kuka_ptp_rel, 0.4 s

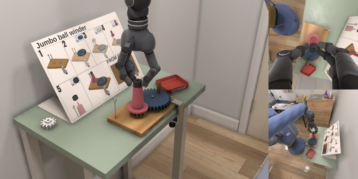R joints 138 18 -101 109 -79 44 163, 588 52 157, 0 1 -100, 95 32 0, 28, tips 0 -25 177, 15 25 178, -15 25 178. Torso joints 318. Base. Camera -44 681 651, 62 -60 -51, -70 -71 -1

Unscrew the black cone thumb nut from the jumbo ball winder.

PTP_REL {A1 2.68, A2 -0.53, A3 -3.58, A4 0.35, A5 4.00, A6 1.50, A7 -10.29}
GRIP(20.5)
SET_thumb({thumb_x 0.0, thumb_y -1.0, thumb_z -0.4})
SET_index({index_x 0.0, index_y -3.9, index_z 0.0})
SET_middle({middle_x 0.0, middle_y -3.9, middle_z 0.0})
SET_torso({t1 1.0})
